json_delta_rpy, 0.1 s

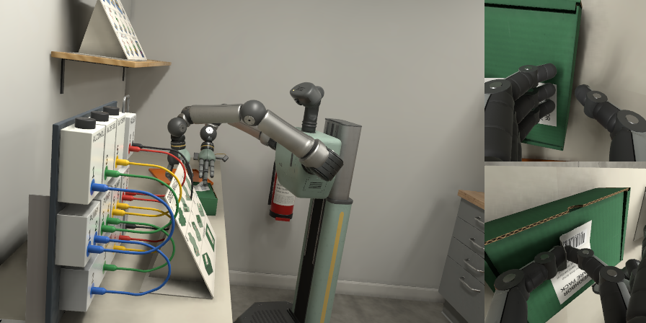R 479 -51 946, 10 57 -81, 16 80 58, 0, tips 0 -7 144, 23 86 142, 0 3 146, -23 77 145. L 596 7 953, -15 2 -99, 98 -9 -15, 21, tips 0 20 145, 23 -18 147, 0 -18 147, -23 -18 147. Base. Camera 912 1725 1451, -31 -93 -21, -95 29 13

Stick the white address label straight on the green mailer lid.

{"left": {"position": {"x": -2.4, "y": -11.2, "z": -1.0}, "rotation": {"roll": -0.2, "pitch": -0.4, "yaw": 0.0}}}
